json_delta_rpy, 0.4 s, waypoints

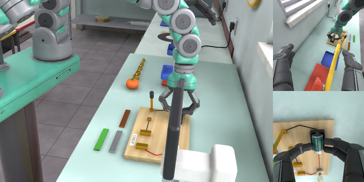R 660 53 42, 2 -10 -99, 98 21 0, 25, tips 0 -22 129, 12 19 130, -12 19 130. L 624 356 283, 48 -65 -58, -82 -58 -2, 126, tips 0 75 145, 12 -74 147, -12 -74 147. Camera 843 -834 574, -31 83 -45, 93 38 5

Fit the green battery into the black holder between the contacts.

{"right": {"position": {"x": -1.9, "y": -0.4, "z": 18.4}, "rotation": {"roll": 5.8, "pitch": 1.2, "yaw": -0.4}, "grip": 0.22, "thumb": {"thumb_x": 0.0, "thumb_y": -1.1, "thumb_z": 0.1}, "index": {"index_x": 0.0, "index_y": 2.4, "index_z": 0.0}, "middle": {"middle_x": 0.0, "middle_y": 2.7, "middle_z": 0.1}}, "left": {"position": {"x": 0.1, "y": -0.1, "z": 0.0}}}
